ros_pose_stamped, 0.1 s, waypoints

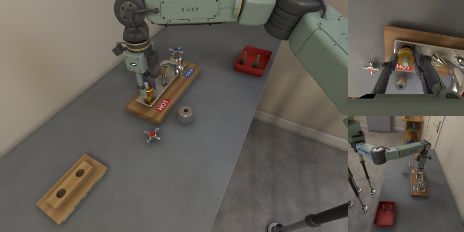R 799 -18 841, 0 0 -100, 27 -96 0, 39. Base. Camera 445 286 1243, 40 -50 -77, -80 -60 -3
pose: {position: {x: 0.7994, y: -0.0180, z: 0.8413}, orientation: {x: 0.991, y: 0.136, z: 0.000, w: 0.000}}
gripper: {position: 0.0389}
base: {forward: 0.0000, left: 0.0000, turn_left: 0.000}

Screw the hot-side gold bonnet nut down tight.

pose: {position: {x: 0.8010, y: -0.0168, z: 0.8413}, orientation: {x: 0.975, y: -0.222, z: 0.000, w: 0.000}}
gripper: {position: 0.0303}
